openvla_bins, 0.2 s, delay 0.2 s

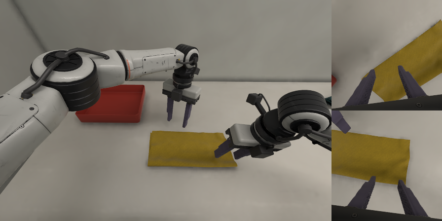R 209 148 443, -12 56 82, 99 10 8, 59. L 48 43 550, -5 80 60, 86 34 -39, 60. Base. Head 0 45. Camera 1304, 0 -71 -71

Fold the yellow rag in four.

113 133 130 128 134 120 125 136 133 130 128 106 109 125 128 128 128 128 128
